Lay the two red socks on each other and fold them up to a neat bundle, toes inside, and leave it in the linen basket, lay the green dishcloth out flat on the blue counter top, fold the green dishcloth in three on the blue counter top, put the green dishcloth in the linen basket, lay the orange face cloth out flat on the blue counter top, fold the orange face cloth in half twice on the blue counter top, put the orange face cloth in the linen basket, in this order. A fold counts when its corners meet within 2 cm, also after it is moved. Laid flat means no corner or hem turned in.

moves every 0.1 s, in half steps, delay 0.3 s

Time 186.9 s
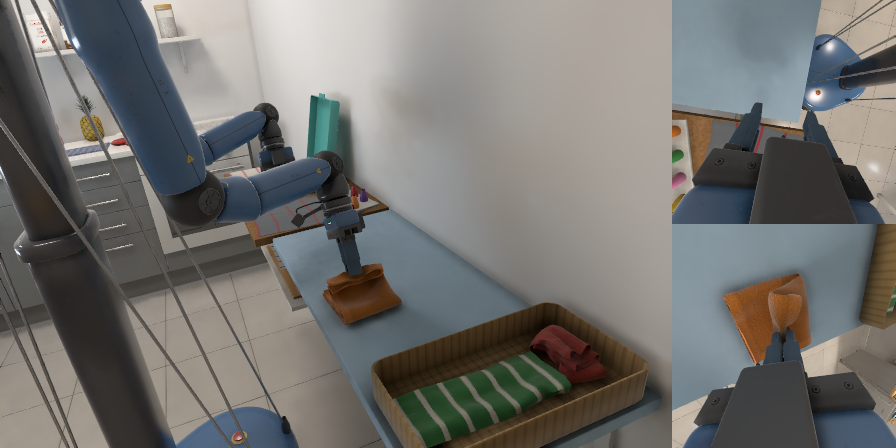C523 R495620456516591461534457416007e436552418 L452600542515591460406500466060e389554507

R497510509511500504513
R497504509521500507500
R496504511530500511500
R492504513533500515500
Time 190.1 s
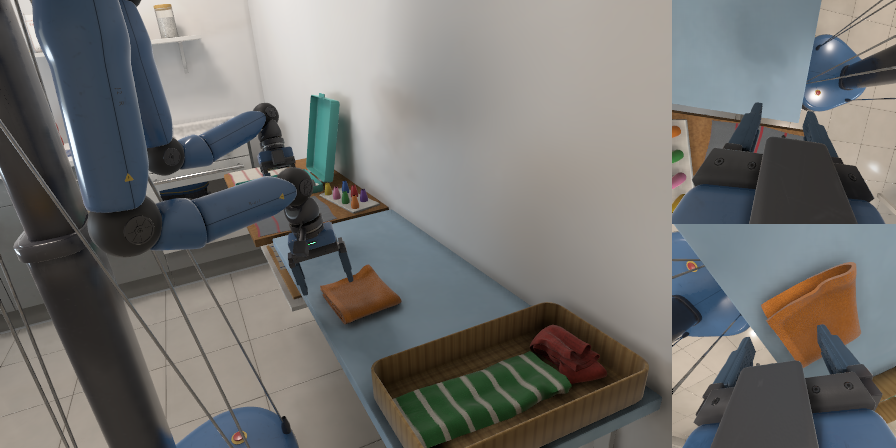C523 R480624453520598504596479519090e414552394 L452600542515591460406500466060e389554507

R497534496501488496500
R498532498501498496500
R492524491504502489500
R482516479509504478500
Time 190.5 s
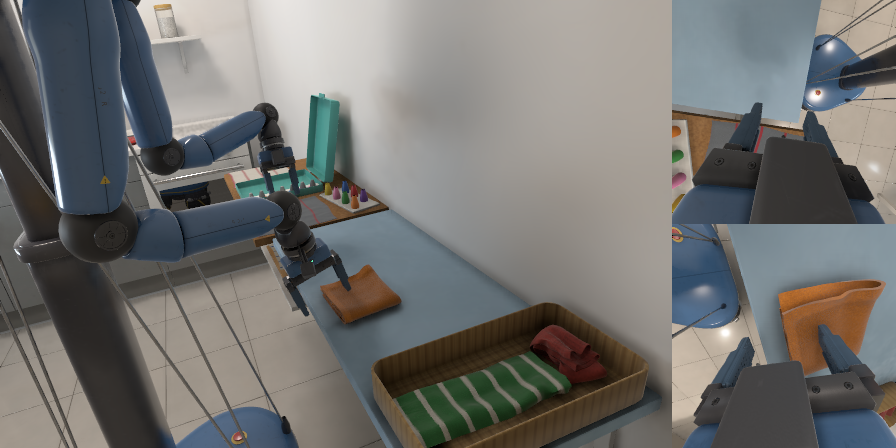C523 R479631451525596511588472539093e410551390 L452600542515591460406500466060e389554507

R472516468511506470500
R468518465515506465500
R470516466513504467500
R475514470512504472500
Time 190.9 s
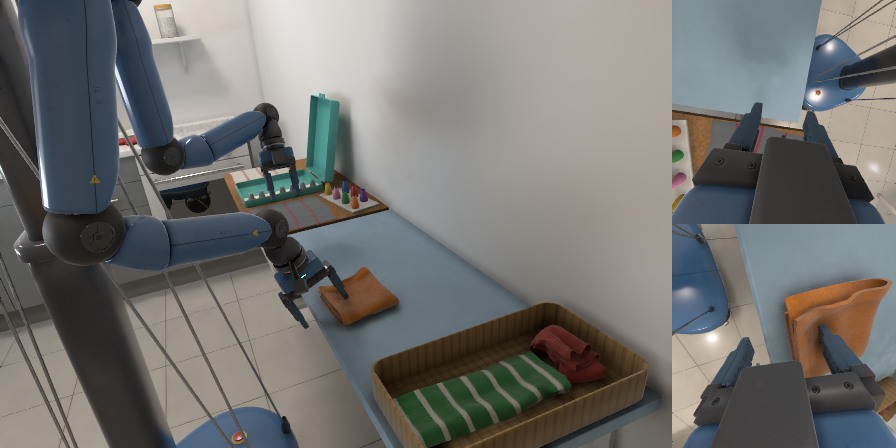C523 R476635448540590516583456535094e406549382 L452601542515591460406500466060e389554507

R479512473510504474500
R485502480509504478500
R496492488507504483493
R520488501508502485500
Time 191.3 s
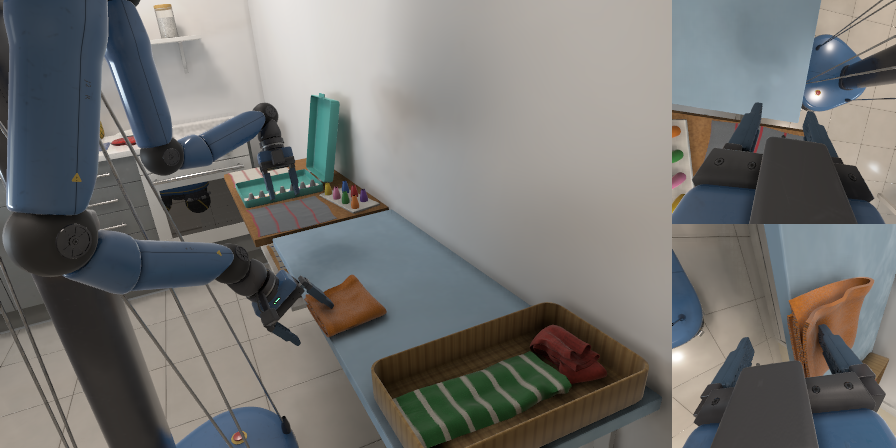C523 R471637441561576523571435528094e409545370 L452600542515591460406500466060e389554507

R536488510506500487479
R533484513502502489500
R522480509501502494460
R509478503502500498500
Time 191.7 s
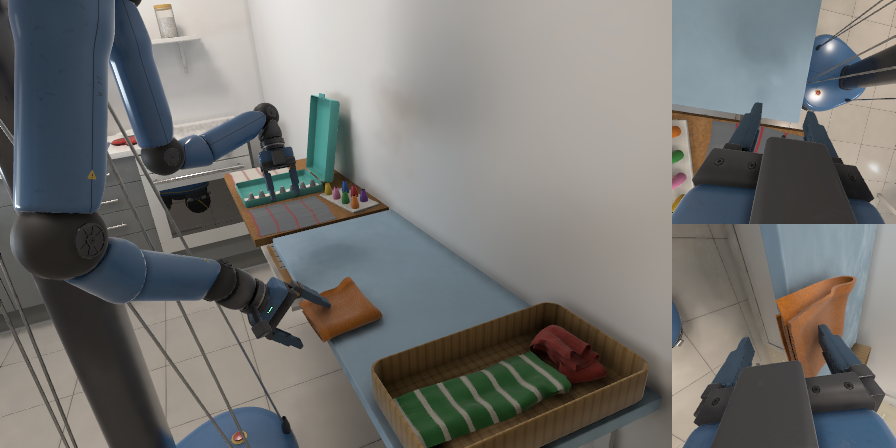C523 R474636441570567526563426523093e410545369 L452600542515591460406500466060e389554507

R498480498502500500470
R493484497
R493488497500500498490
R496494499500500498490
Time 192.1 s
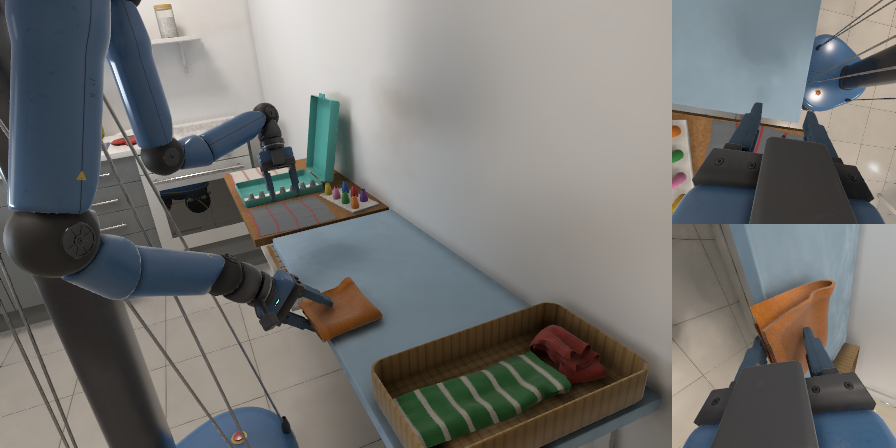C523 R477631442572565526561424522039e409544369 L452600542515591460406500466060e389554507

R498496500500500500490
R498498500500500500490
R498500498500500500490
R500500498500500500493
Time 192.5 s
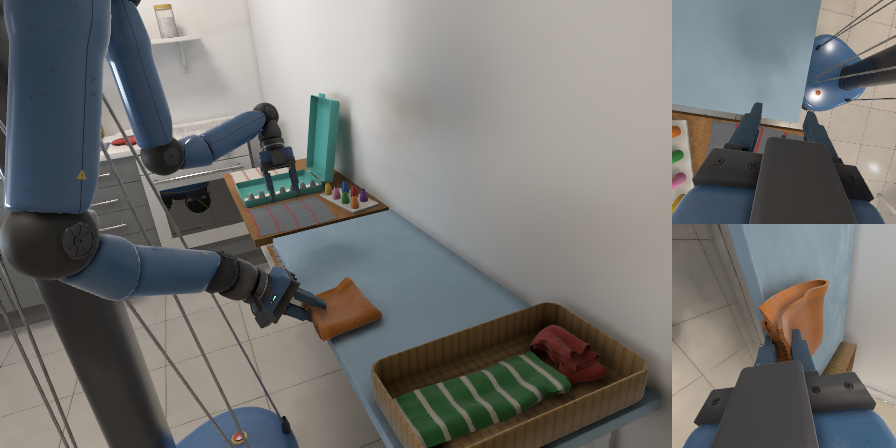C523 R476630442572564526560423522019e410544367 L452600542515591460406500466060e389554507

R500500500500500500494
R500500500500500500494
R500500500500500500495
hold
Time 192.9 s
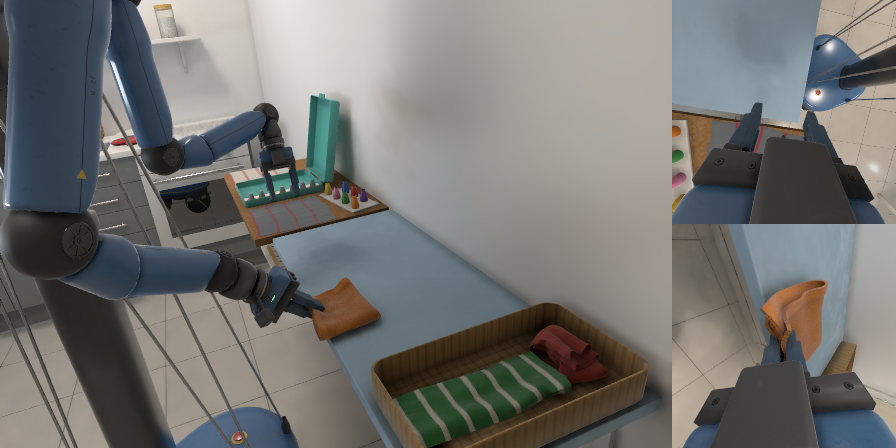C523 R476630442572564526560423522011e410544367 L452600542515591460406500466060e389554507

hold
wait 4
R507484503497500509500
R515466506494500515500
R521454507491500520500
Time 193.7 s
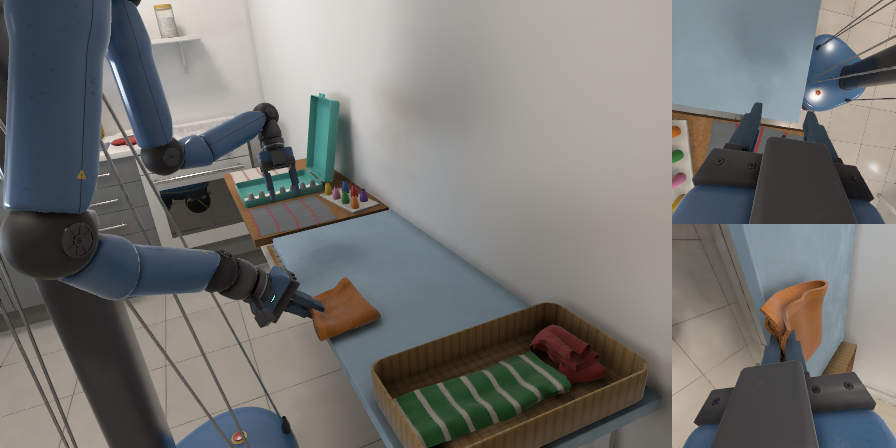C523 R476630442572564526560423522010e410544367 L452600542515591460406500466060e389554507

R524448508492500524500
R528442508490500526500
R535432504488500528500
R540422499489498530500
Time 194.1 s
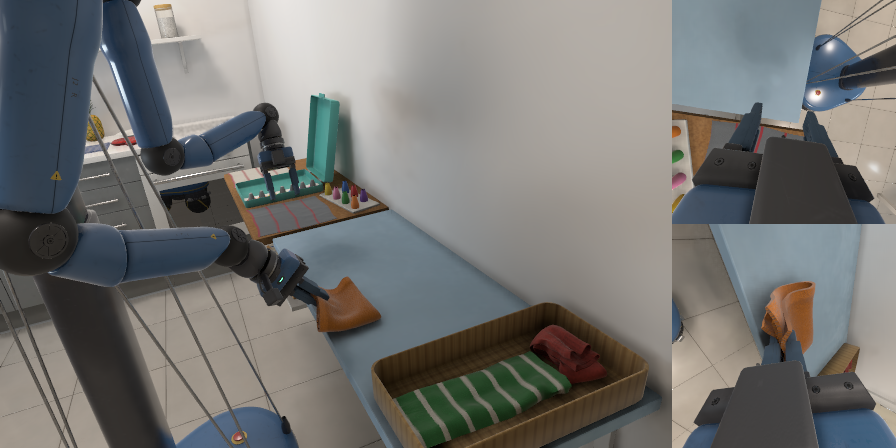C523 R480620443562576522571435525010e399543372 L452600542515591460406500466060e389554507

R547414490490498528500
R551412479490500526500
R557412474490500524500
R560420470491500522500
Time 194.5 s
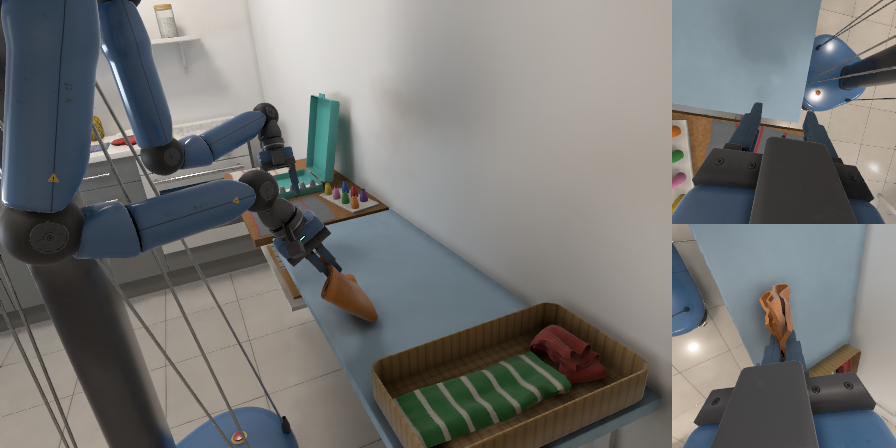C523 R489603442544588517583453530010e398547386 L452600542515591460406500466060e389554507

R570442460493500517500
R581466450496500511500
R590482441497500507500
R593488436497500505500
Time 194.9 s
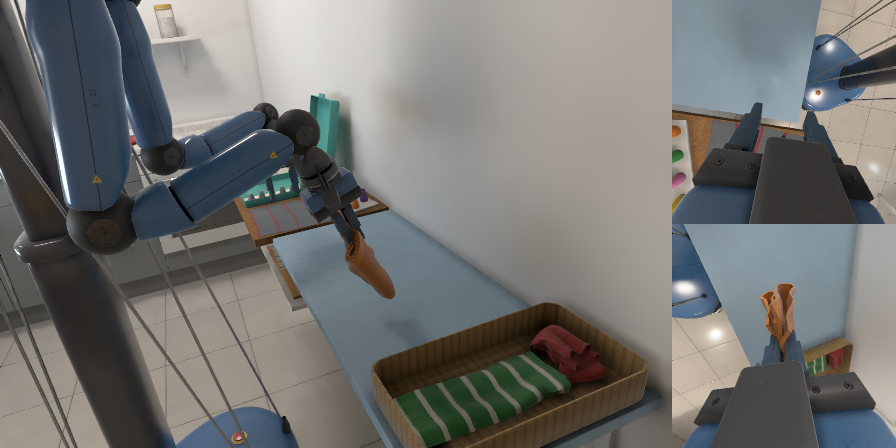C523 R502586436530595512589467533010e413553401 L452600542515591460406500466060e389554507

R593490436
R593492436496500503500
R593492436
R591492436496500503500
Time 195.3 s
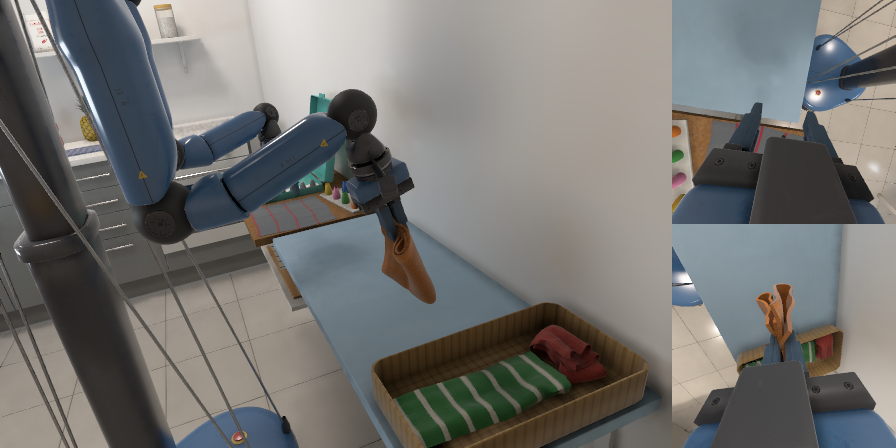C523 R523583422527596511590471533010e432553406 L452600542515591460406500466060e389554507

R582496432
R573502425498500502500
R564510419
R553516418
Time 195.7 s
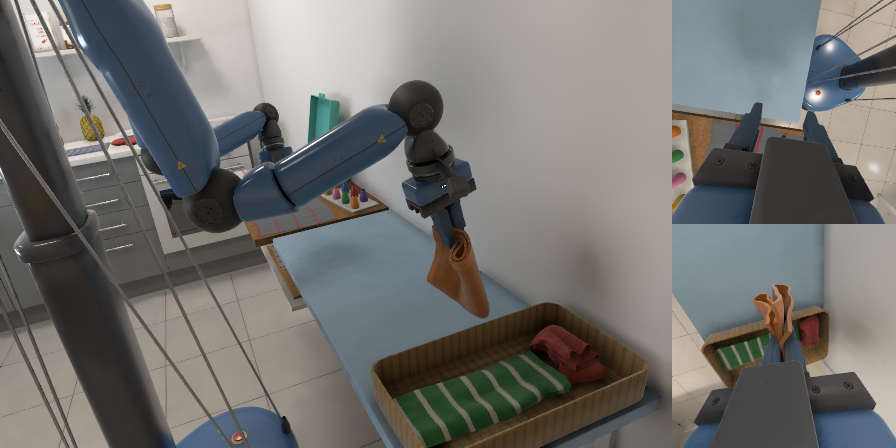C523 R543582408525596510590473534010e452550404 L452600542515591460406500466060e389554507

R541530430
R530546448
R514564473
R499576492500502498500
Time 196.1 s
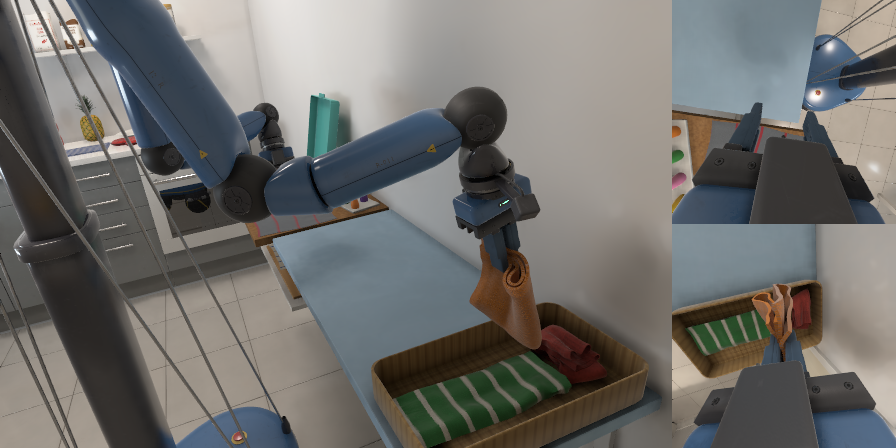C523 R555586390524596510590474534010e464545398 L452600542515591460406500466060e389554507

R483576495503502491500
R470570493506500485500
R458562489505500481500
R453556483505500481500
